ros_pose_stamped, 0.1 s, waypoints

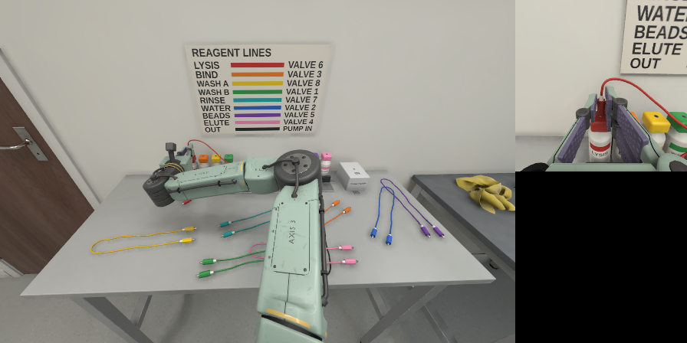R 848 334 1010, 99 13 -7, 13 -99 1, 13. Base. Head 6 36. Camera 242 8 1365, 81 8 -58, 10 -100 0
pose: {position: {x: 0.8476, y: 0.3339, z: 1.0095}, orientation: {x: -0.730, y: -0.051, z: -0.681, w: 0.040}}
gripper: {position: 0.0129}
base: {forward: 0.0000, left: 0.0000, turn_left: 0.000}
head: {pan: 0.100, tilt: 0.621}

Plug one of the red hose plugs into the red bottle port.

pose: {position: {x: 0.8485, y: 0.3340, z: 0.9979}, orientation: {x: -0.734, y: -0.052, z: -0.676, w: 0.039}}
gripper: {position: 0.0000}
head: {pan: 0.099, tilt: 0.623}
